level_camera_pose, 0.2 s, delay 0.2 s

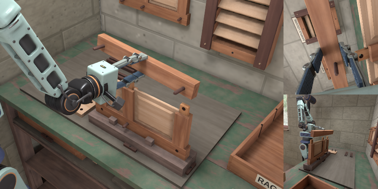R 1 556 828, 65 15 74, -11 99 -11, 49. Base. Camera 878, 1 62 78, 100 -2 0
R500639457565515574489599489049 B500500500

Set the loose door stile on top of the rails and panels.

R498644449561501579499600500039
